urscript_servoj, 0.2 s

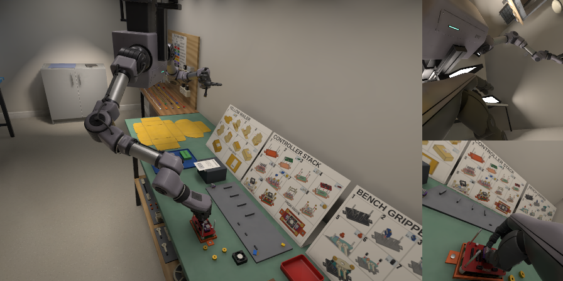R joints -8 57 82 87 -36 -38, 448 -571 61, 16 8 -98, 96 24 17, 0, tips 14 35 124, 21 56 125, 5 44 63, -12 43 55, -28 40 51. L joints -11 53 138 158 -36 -166, 359 107 416, 74 -64 18, 66 65 -39, 96, tips 15 12 123, 26 -105 124, 5 -106 125, -16 -106 122, -40 -102 103. Torso joints 538. Base. Camera 535 -1269 727, -10 89 -44, 99 15 7
servoj([-0.1458, 0.9888, 1.4254, 1.5230, -0.6363, -0.6632]) # right
rq_move(255) # right
set_thumb([0.014, 0.035, 0.124]) # right
set_index([0.021, 0.056, 0.125]) # right
set_middle([0.005, 0.044, 0.063]) # right
set_ring([-0.012, 0.043, 0.055]) # right
set_little([-0.028, 0.040, 0.051]) # right
servoj([-0.1927, 0.9202, 2.4160, 2.7615, -0.6339, -2.9018]) # left
rq_move(0) # left
set_thumb([0.015, 0.012, 0.123]) # left
set_index([0.026, -0.105, 0.124]) # left
set_middle([0.005, -0.106, 0.125]) # left
set_ring([-0.016, -0.106, 0.122]) # left
set_little([-0.040, -0.102, 0.103]) # left
set_torso([0.538])
set_base([0.000, 0.000, 0.0000])

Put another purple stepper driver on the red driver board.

servoj([-0.1350, 0.9743, 1.4373, 1.4373, -0.6660, -0.6066]) # right
set_thumb([0.020, 0.055, 0.117]) # right
set_index([0.019, 0.037, 0.117]) # right
set_ring([-0.012, 0.042, 0.056]) # right
set_little([-0.027, 0.040, 0.051]) # right
servoj([-0.1927, 0.9227, 2.4152, 2.7655, -0.6338, -2.9050]) # left
set_base([0.000, 0.000, -0.0001])
